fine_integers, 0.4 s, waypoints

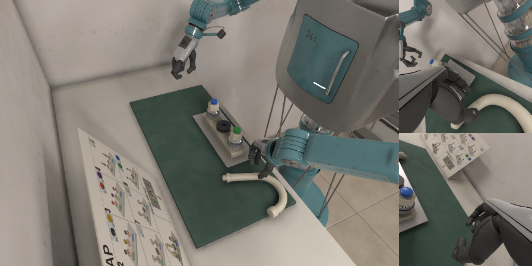R 428 -274 938, 0 0 -100, 92 39 0, 16, tips 17 25 106, 17 68 108, 7 43 74. L 373 130 860, 12 -4 -99, 25 97 -1, 35, tips 15 -22 124, 23 -72 125, 6 -72 125. Base. Camera 754 497 1480, -33 -64 -70, -90 43 3
42786,-27424,93761,17409,26139,-33,1577,1732,2500,10598,1708,6831,10758,653,4322,7398,37268,12990,86038,3811,29884,-328,3492,1542,-2205,12443,2348,-7183,12500,636,-7209,12549,0,0,0

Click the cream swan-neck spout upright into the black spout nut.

42778,-27413,93773,17409,26139,-32,1570,1728,2509,10596,1692,6828,10750,654,4325,7411,37328,12839,85755,5218,29568,-396,3490,1554,-2169,12448,2346,-7190,12497,633,-7202,12553,11,-11,-2
